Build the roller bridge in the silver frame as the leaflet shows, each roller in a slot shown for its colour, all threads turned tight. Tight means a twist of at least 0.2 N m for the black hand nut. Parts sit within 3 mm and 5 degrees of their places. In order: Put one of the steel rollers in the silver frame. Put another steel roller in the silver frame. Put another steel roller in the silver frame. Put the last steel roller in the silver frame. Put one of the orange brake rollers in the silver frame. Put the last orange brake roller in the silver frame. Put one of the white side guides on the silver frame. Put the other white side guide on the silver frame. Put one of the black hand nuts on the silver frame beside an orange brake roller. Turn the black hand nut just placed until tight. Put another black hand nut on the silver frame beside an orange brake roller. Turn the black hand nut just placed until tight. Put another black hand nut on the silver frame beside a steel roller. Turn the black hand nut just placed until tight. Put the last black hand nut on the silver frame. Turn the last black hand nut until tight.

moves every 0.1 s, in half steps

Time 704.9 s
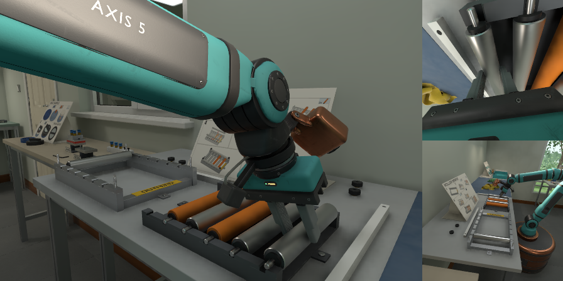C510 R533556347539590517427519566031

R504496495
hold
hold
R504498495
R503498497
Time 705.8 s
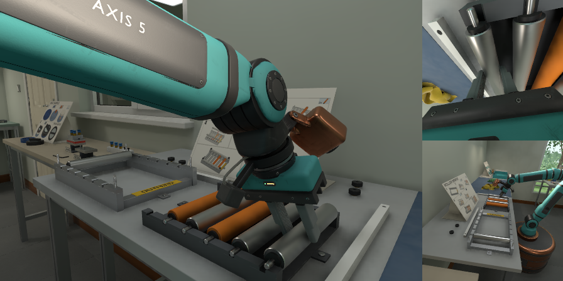C510 R533555347540590517428520566031

hold
R501498498499500498510
R501498498501500498504
hold
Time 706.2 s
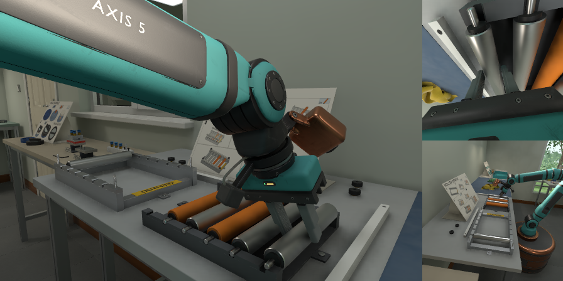C510 R533555347541590516428520566035

hold
hold
hold
R497498497493500496500
R493498494488500491500
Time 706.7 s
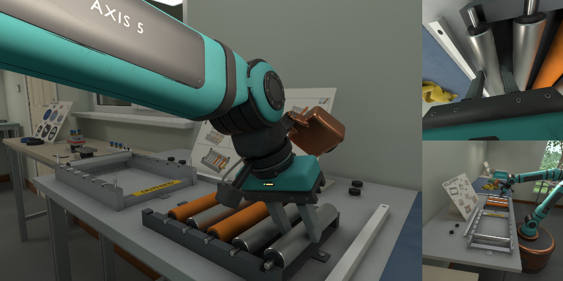C510 R532555347542590515428523566035

R491498494479502484500
R494498492474502481500
R499500496472504480500
R505504497474502481500
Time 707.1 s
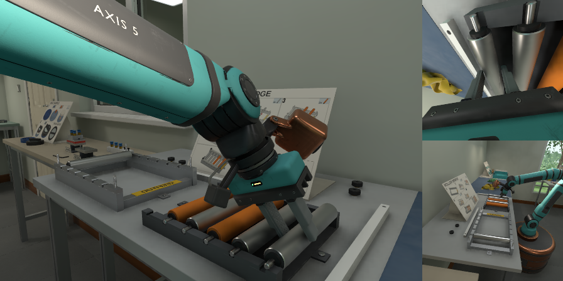C510 R532556346552586502433539562035

R511512499478502483500
R513516497483502487500
R511514499
hold
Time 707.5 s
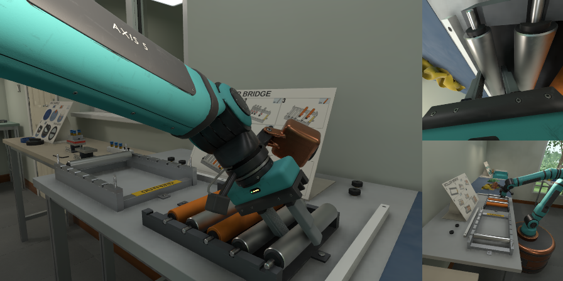C510 R534558346557582493436550559035

hold
R499498498
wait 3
R499498498500500500465
hold
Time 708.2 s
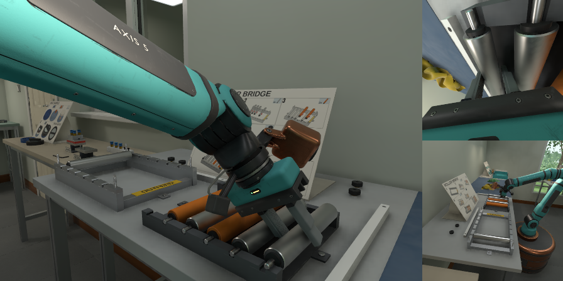C510 R534558346557582493436550559034

hold
hold
hold
hold
R498498499
R498496499
R498494499
R498492499
R498490499
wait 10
R498488499
hold
hold
hold
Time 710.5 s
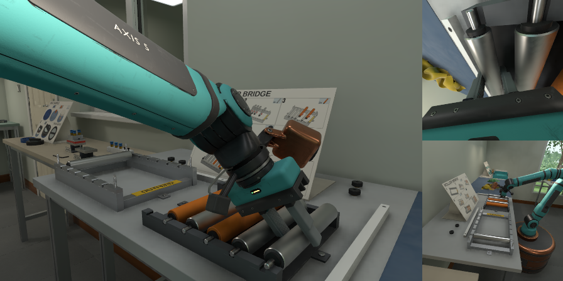C510 R534558346557582493436550559031

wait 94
R498488499
hold
hold
hold
hold
hold
hold
hold
hold
hold
hold
hold
hold
hold
hold
hold
hold
hold
hold
hold
hold
hold
hold
hold
hold
hold
hold
hold
hold
hold
hold
hold
hold
hold
hold
hold
hold
hold
hold
hold
hold
hold
hold
hold
hold
hold
hold
hold
hold
hold
hold
hold
hold
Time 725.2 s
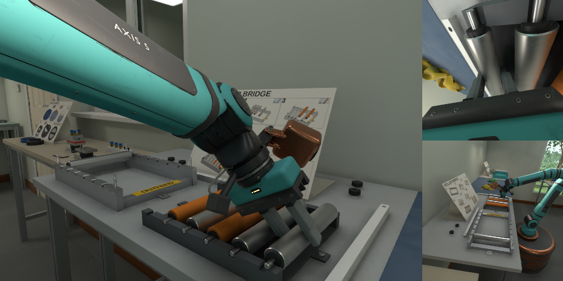C510 R534558346557582493436549559031

hold
hold
hold
hold
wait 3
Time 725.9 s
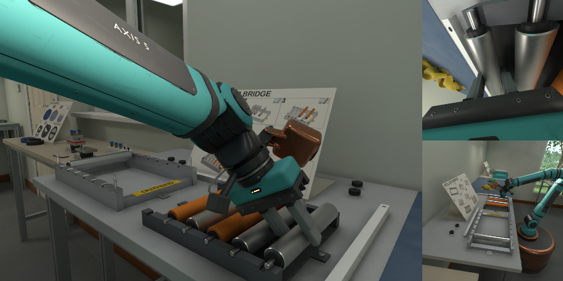C510 R534558346557582493436549559031

hold
hold
hold
hold
hold
R496488499
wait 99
R497488497
hold
hold
hold
hold
hold
hold
hold
hold
hold
hold
hold
hold
hold
hold
hold
hold
hold
hold
hold
hold
hold
hold
hold
hold
hold
hold
hold
hold
hold
hold
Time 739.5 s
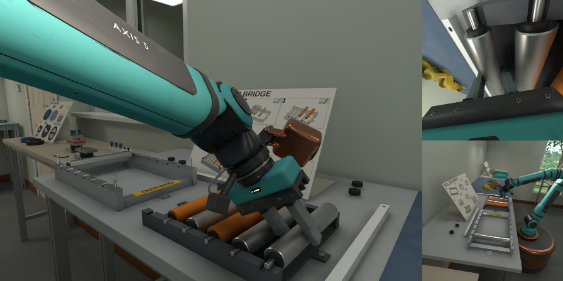C510 R534558346557582493436549559031

hold
hold
hold
hold
hold
hold
hold
hold
hold
hold
hold
hold
hold
hold
hold
hold
hold
hold
hold
hold
hold
hold
hold
hold
hold
hold
hold
hold
hold
hold
hold
hold
R498488499
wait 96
R496488499
hold
hold
hold
hold
hold
hold
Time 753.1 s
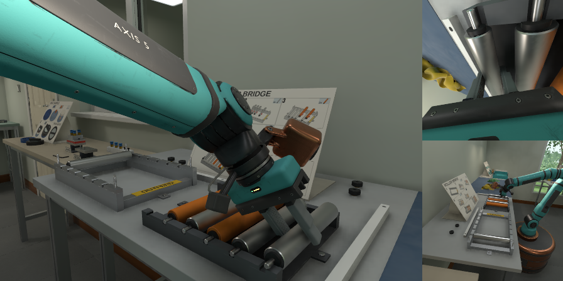C510 R534558346557582493436549559031

hold
hold
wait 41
R499488498
hold
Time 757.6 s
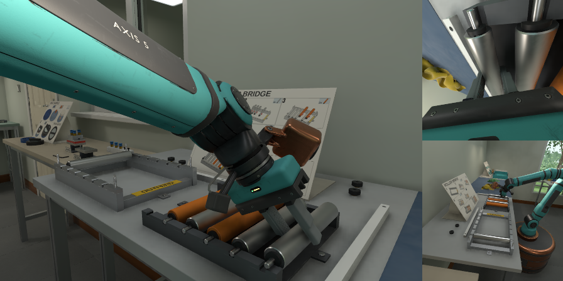C510 R534558346557582493436549559031

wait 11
R496488499
hold
hold
hold
